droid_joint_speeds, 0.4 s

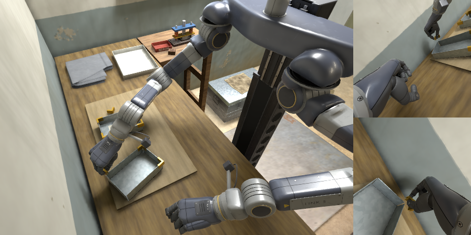R joints 10 54 -58 70 19 -59 19, 658 -11 97, 25 -9 -96, 88 44 19, 0, tips 15 38 124, 16 56 125, 6 45 63, -10 43 56, -22 42 51. L joints 81 87 -112 108 67 -14 15, 504 268 129, 31 -15 -94, -85 40 -34, 14, tips 18 -26 106, 17 -68 108, 6 -44 74, -10 -40 66, -21 -39 59. Torso joints 569. Base. Camera 609 437 761, -33 -61 -72, -88 48 0

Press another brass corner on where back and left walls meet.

[-0.15, -0.01, 0.01, -0.13, -0.22, -0.05, 0.30, 1.00, 0.000, 0.000, 0.000, 0.000, 0.000, 0.000, 0.000, 0.000, 0.000, 0.000, 0.000, 0.000, 0.000, 0.000, 0.000, 0.00, 0.00, 0.00, 0.00, 0.00, 0.00, 0.00, 0.85, 0.000, 0.000, 0.000, 0.000, 0.000, 0.000, 0.000, 0.000, 0.000, 0.000, 0.000, 0.000, 0.000, 0.000, 0.000, 0.000, 0.000, 0.000, 0.000]
